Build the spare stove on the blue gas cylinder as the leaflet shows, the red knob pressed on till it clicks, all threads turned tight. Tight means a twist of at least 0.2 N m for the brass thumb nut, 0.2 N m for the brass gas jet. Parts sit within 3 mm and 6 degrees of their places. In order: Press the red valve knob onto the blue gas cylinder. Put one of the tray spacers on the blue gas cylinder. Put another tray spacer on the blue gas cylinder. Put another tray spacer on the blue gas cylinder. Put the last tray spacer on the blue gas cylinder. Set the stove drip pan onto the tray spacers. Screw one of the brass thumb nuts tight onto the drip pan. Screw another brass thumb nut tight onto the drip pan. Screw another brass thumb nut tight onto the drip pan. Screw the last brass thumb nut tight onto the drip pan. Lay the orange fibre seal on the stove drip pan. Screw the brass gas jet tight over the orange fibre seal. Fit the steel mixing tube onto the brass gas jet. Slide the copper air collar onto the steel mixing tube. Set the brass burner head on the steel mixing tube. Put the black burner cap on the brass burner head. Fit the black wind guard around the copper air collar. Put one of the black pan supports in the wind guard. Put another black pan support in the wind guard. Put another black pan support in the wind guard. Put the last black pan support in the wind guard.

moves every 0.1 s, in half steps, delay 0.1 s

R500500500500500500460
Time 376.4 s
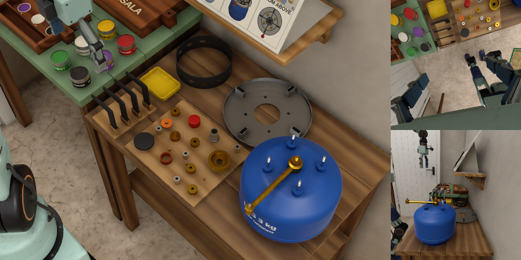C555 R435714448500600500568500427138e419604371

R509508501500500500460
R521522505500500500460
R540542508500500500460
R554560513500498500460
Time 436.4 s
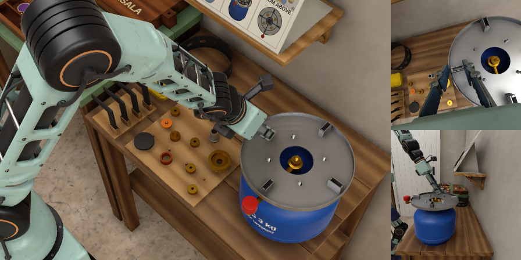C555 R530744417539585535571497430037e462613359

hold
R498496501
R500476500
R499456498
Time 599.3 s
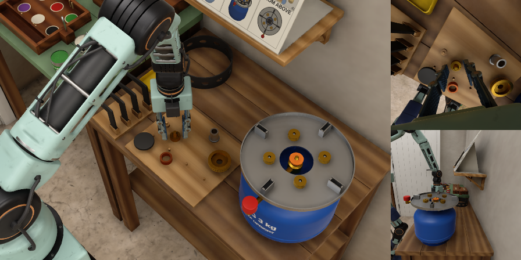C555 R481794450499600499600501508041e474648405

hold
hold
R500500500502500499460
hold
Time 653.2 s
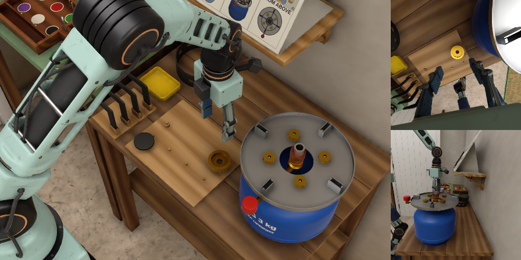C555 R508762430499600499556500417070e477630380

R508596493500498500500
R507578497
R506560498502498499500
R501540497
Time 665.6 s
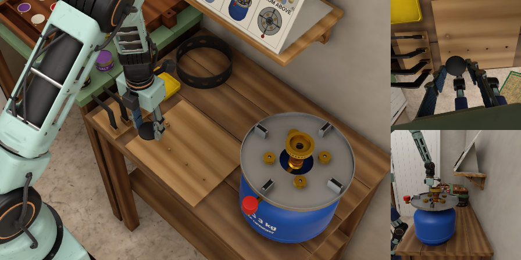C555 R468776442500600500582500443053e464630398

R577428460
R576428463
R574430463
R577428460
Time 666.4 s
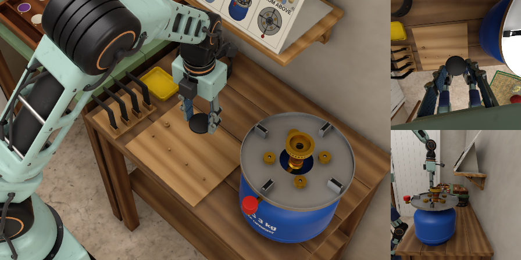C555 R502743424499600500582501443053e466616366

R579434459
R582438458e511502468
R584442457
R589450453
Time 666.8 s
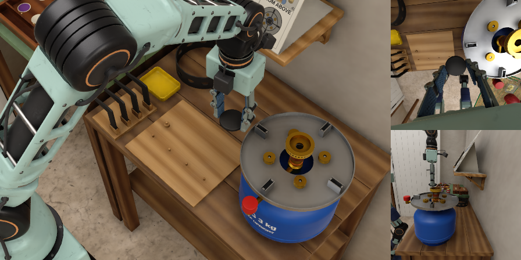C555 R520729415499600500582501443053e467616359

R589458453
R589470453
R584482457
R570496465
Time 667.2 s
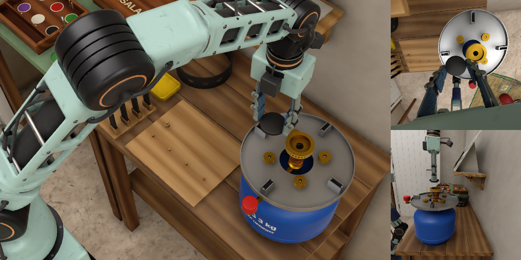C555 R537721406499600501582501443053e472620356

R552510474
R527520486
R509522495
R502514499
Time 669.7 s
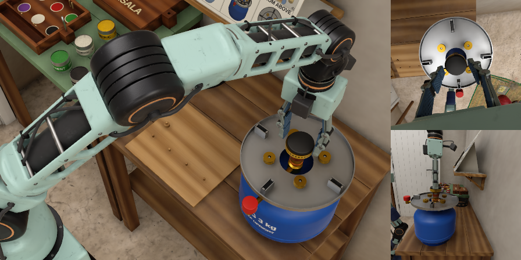C555 R549727400500600500582501442064e480626355

R458478552507508495500
R442490572508510493500
R433500581510512492460
R431512582510512492500
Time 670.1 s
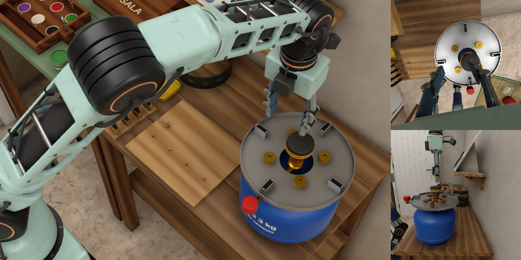C555 R540722411503600504579500438064e473620357

R432522580510512492500
R437538576510512492500
R443556569512514491500
R458576552512514491500
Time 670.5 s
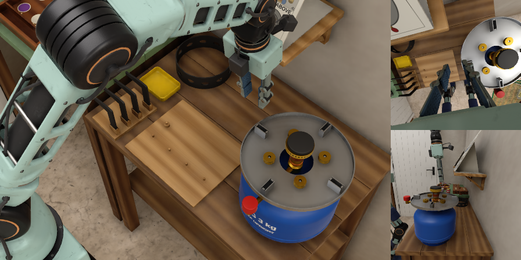C555 R525727428510599510572500431027e466616363

R472590534510512492500
R485602523509512490500
R493606515509512490500
R494606524509512490500
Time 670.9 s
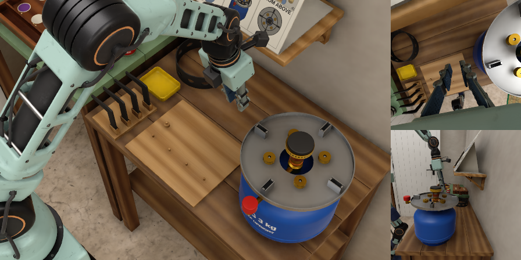C555 R519746437519597516565500424024e466619373

R494598541508512488500
R490584564508512488500
R490568579508514488500
R489552590508514486500
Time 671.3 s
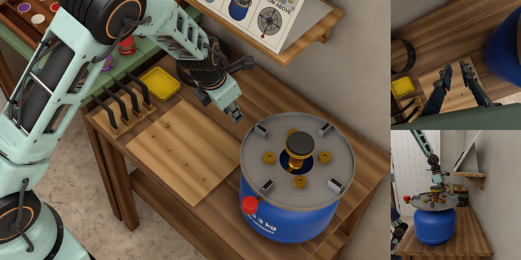C555 R517767446527594520558500418024e465628393

R485538602508512486500
R485524606508512486500
R485516606508514486500
R484514609505514485500
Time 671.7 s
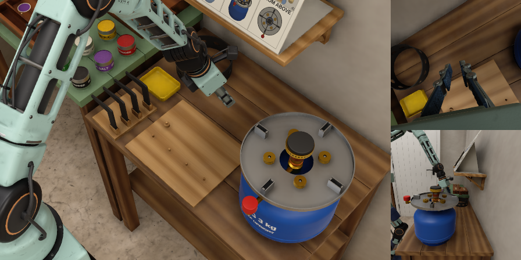C555 R513776469538590522548501412024e447643420

R484514605505512485500
R486516593506512487500e448564550
R490518575505510490500e465560537
R496520545e478546526
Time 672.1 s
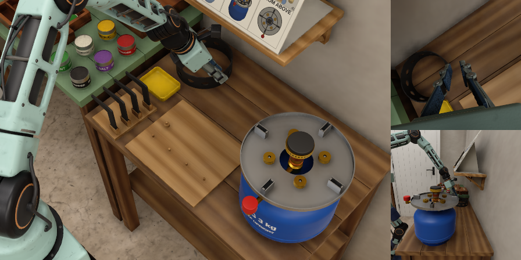C555 R510780488547586521541500409024e438654429

R499522520e487532516
R502514506e496514506
Re501506502
hold
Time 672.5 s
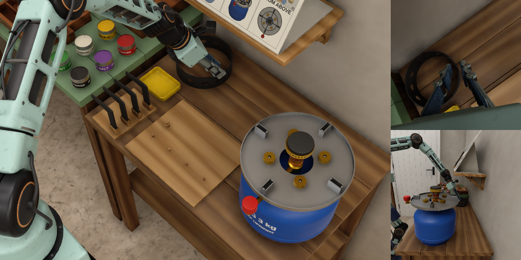C555 R510784494550584520538499408024e435661433

hold
R500518500
R499538498
R499546498
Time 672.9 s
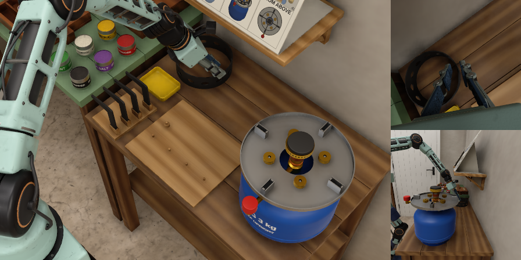C555 R510785494550584520539500408024e435662433

R500542500
R500532500
R500522500
R500512500
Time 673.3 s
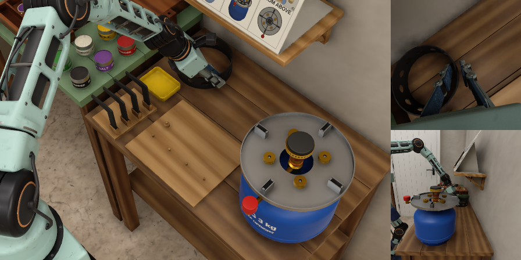C555 R510794494550584520539499408024e435669435

hold
hold
R500498500502500499476
hold
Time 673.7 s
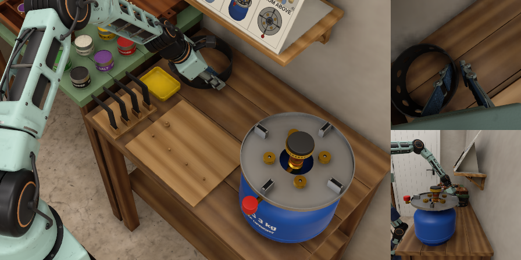C555 R510796494550584520539499408024e435671435

R500500500500500500500
hold
hold
hold
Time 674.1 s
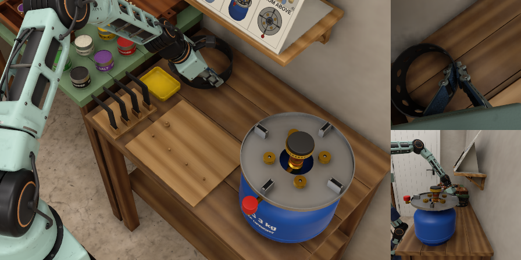C555 R510795494550584521539500408004e434671436

hold
hold
R501480497
R502456493
R499434470
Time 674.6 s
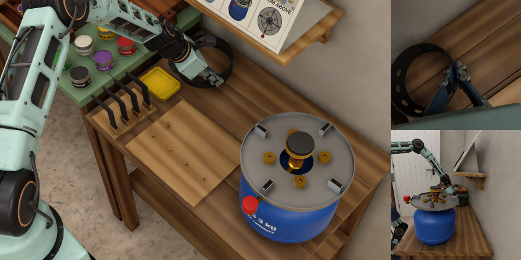C555 R510793493550584521539499408004e434669435

R498424443
R497424424
R496428418
R497428413
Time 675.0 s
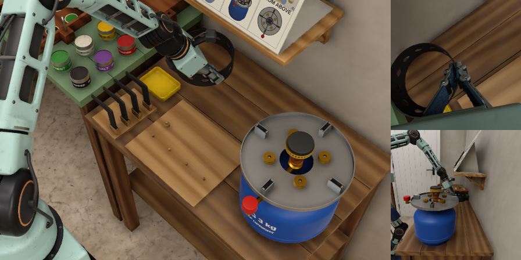C555 R509777481550584522539500408004e431653430

R499426413
R497428413
R496428412497502499500
R497430413
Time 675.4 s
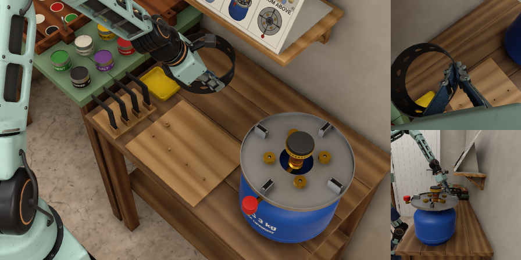C555 R508761462550584521539500408004e427635419

R499428413
R499428413
R499428413
R501428412
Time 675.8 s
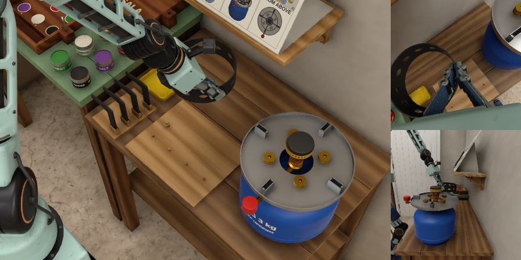C555 R508746443551584521539499408004e424620404

R505432412
R513434411
R523438410
R538444410
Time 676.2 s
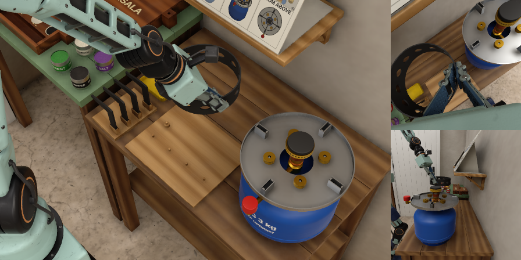C555 R509731424551584520539499408004e424607381

R551452414
R563462418
R569470424499500498500
R576480435
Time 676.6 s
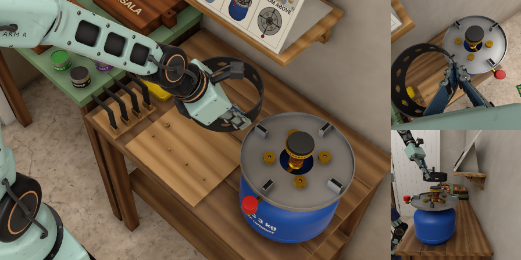C555 R520722406550584520539499408004e428602361

R580488441
R587494441e549510505
R593496441e559512503
R591498446e562516495
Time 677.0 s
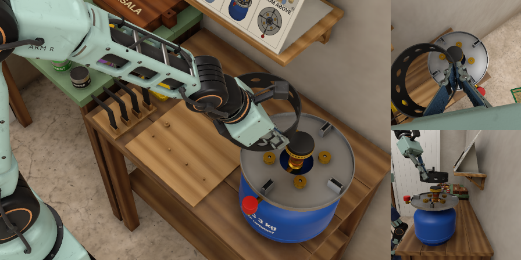C555 R541720392550584520539499408004e440604360

R586500446e560518490
R566508460e553518488
R542524475e547516488
R523542487e543516490
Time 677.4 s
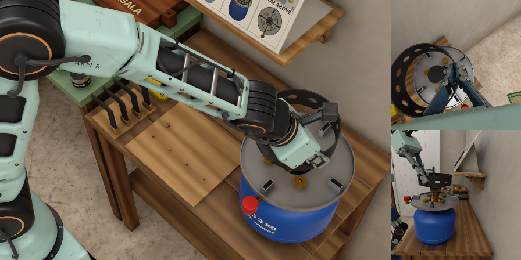C555 R555722383550584520539499408004e450607359

R509550495e540518487
R499546498500500500500e533516485
R497536499e525512486
R498520501e515508490
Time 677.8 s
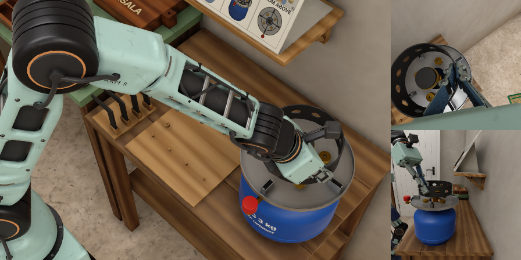C555 R557733382551584519539498408004e460611356

R498508501e507504495
Re501500497
hold
hold
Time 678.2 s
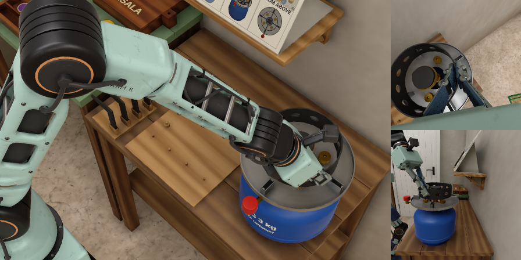C555 R557734382551584520539498408004e460612355

R500500500
R501504502
R501508502
R501510502
R498510501
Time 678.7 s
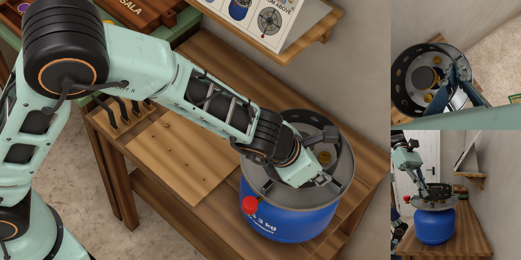C555 R557735382551584519539498408004e462613355

R498508501
R500508500
R500510500
R500510500
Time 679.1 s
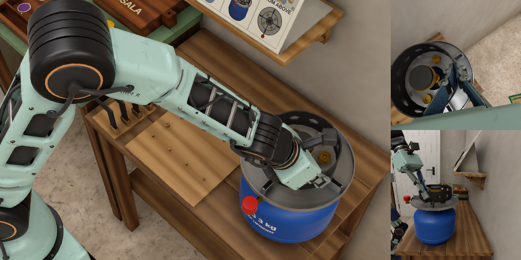C555 R557737382551584519539498408004e463613354

R500508500
R500508500
R500508500
R498508501
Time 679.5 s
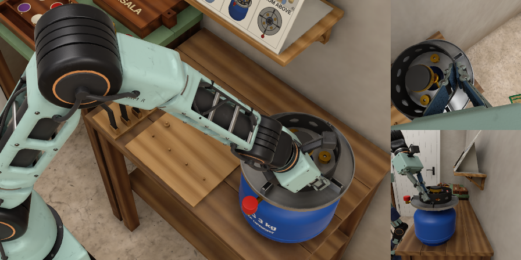C555 R557740382551584520539498408004e465614353

R498508501
R500506500
hold
R500500500
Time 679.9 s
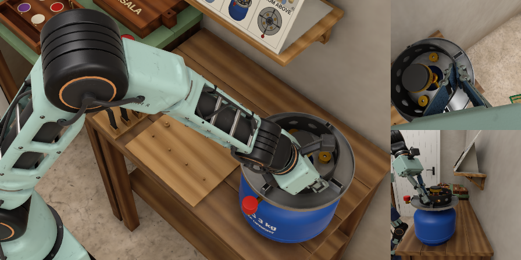C555 R557742382551584520539498408004e466615352

hold
hold
R500502500500500500517
R500500500
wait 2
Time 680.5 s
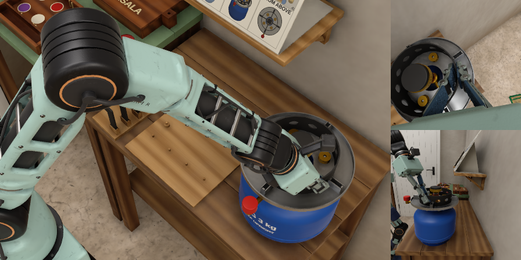C555 R557742382550584519539498408011e466615353

hold
hold
hold
hold
R500488500
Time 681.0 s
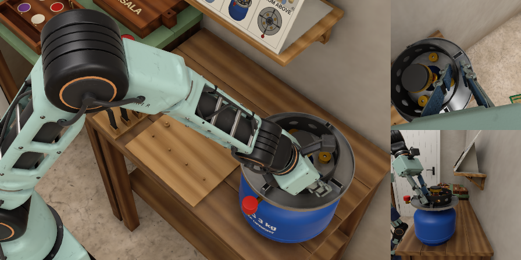C555 R557742382551584520539498408023e466615352

R500468500
R498444501
R498428501
R487432505501496502500
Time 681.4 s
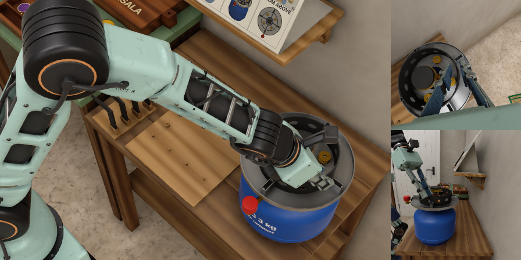C555 R556733382551584520539498408023e461612355

R463450514500488504500
R436476524497478508500
R416494537493466509500
R403506543492460512495
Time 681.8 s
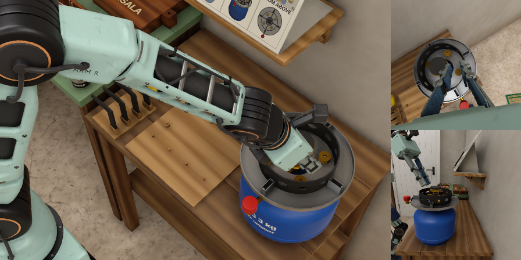C555 R546724386545586524550498414023e450607356

R404512545492458512500
R403516550492458512500
R404520552491458510500
R407522553491458510500
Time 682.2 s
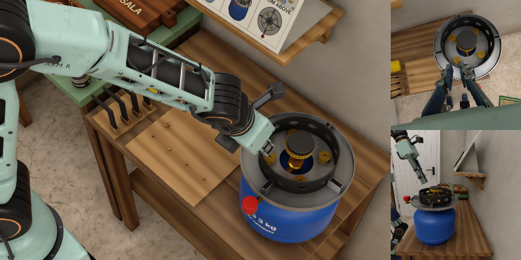C555 R525726396530591530574498433018e442604355

R407528555491458510500
R412532555488458509500
R416534556488458507500
R415536558488458507500
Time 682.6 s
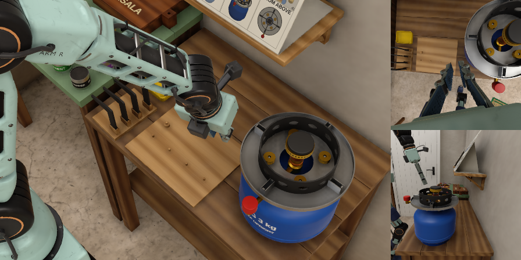C555 R506732408514595529592499460018e440604357

R418538559489460504500
R420538560489460504500
R422538560488458502500
R422538560487458501500
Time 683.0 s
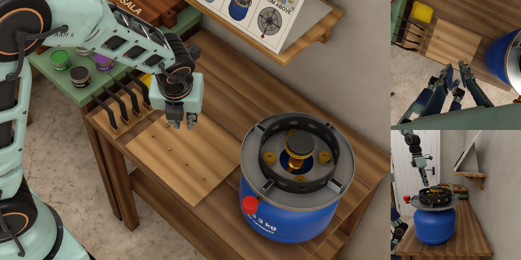C555 R488741421503597523600499490018e443606364

R418540559487458501500
R420538559487460501500
R421538558489460498500
R420540559489458498500
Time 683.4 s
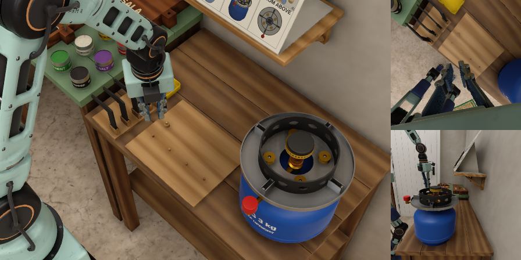C555 R470749434497599513598500522018e445610376

R420538560488460496500
R420538560490460495500
R420538559492458495500
R430538552492462495500
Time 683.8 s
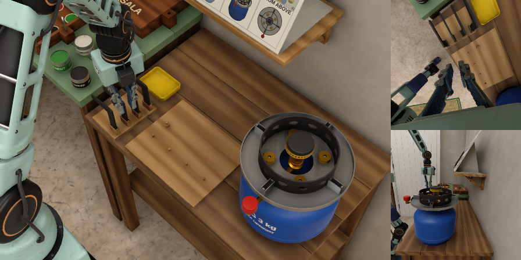C555 R452758447498600503586500551018e443616392

R441538546492468495500
R460534530496480495500
R480530514
R493520505
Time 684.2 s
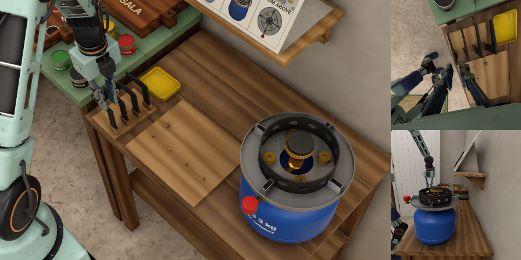C555 R441766456502600497574501568018e438624406

hold
R500502500
hold
R500500500
